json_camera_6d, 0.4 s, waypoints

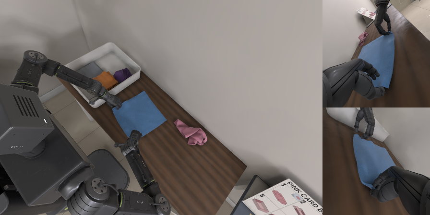R -170 190 1026, -12 42 90, 22 -88 43, 2, tips 14 34 103, 18 48 105, 4 49 104, -11 45 102, -23 46 92. L -308 -3 1089, -10 42 90, -96 -28 3, 28, tips 13 -19 104, 18 -60 105, 4 -60 105, -11 -62 102, -23 -63 92. Base. Camera 1828, 13 -45 -89
{"right": {"position": [-0.170, 0.190, 1.026], "rotation": [-0.969, -0.246, -0.014, 0.216, -0.875, 0.433], "gripper": 0.002, "thumb": [0.014, 0.034, 0.103], "index": [0.018, 0.048, 0.105], "middle": [0.004, 0.049, 0.104], "ring": [-0.011, 0.045, 0.102], "little": [-0.023, 0.046, 0.092]}, "left": {"position": [-0.308, -0.003, 1.089], "rotation": [-0.264, 0.862, -0.432, -0.960, -0.279, 0.029], "gripper": 0.028, "thumb": [0.013, -0.019, 0.104], "index": [0.018, -0.060, 0.105], "middle": [0.004, -0.060, 0.105], "ring": [-0.011, -0.062, 0.102], "little": [-0.023, -0.063, 0.092]}, "base": [0.000, 0.000, 0.000]}

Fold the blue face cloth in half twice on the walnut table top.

{"right": {"position": [-0.170, 0.191, 1.027], "rotation": [-0.969, -0.246, -0.013, 0.216, -0.874, 0.435], "gripper": 0.000, "thumb": [0.014, 0.044, 0.099], "index": [0.017, 0.042, 0.103], "middle": [0.004, 0.047, 0.103], "ring": [-0.011, 0.045, 0.102], "little": [-0.023, 0.047, 0.092]}, "left": {"position": [-0.309, 0.000, 1.096], "rotation": [-0.297, 0.853, -0.429, -0.952, -0.298, 0.066], "gripper": 0.029, "thumb": [0.013, -0.018, 0.104], "index": [0.018, -0.060, 0.105], "middle": [0.004, -0.059, 0.105], "ring": [-0.011, -0.061, 0.102], "little": [-0.023, -0.062, 0.092]}, "base": [0.000, 0.000, 0.000]}
